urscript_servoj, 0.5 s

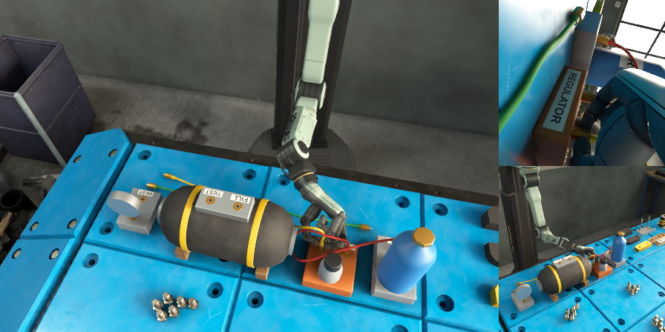R joints 16 14 95 49 -50 -117, 769 -73 854, 87 -27 -41, 35 93 11, 1, tips 21 41 129, 25 69 131, 8 54 75, -14 52 67. Torso joints 545. Base. Camera 1201 -238 1790, -60 -1 -80, 2 100 -3
servoj([0.2774, 0.2490, 1.6616, 0.8538, -0.8699, -2.0450])
rq_move(252)
set_thumb([0.021, 0.041, 0.129])
set_index([0.025, 0.069, 0.131])
set_middle([0.008, 0.054, 0.075])
set_ring([-0.014, 0.052, 0.067])
set_torso([0.545])
set_base([0.000, 0.000, 0.0000])

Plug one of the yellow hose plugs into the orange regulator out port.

servoj([0.2752, 0.2490, 1.6585, 0.8545, -0.8657, -2.0449])
rq_move(250)
set_thumb([0.021, 0.040, 0.129])
set_index([0.024, 0.069, 0.131])
set_base([0.000, 0.000, 0.0001])
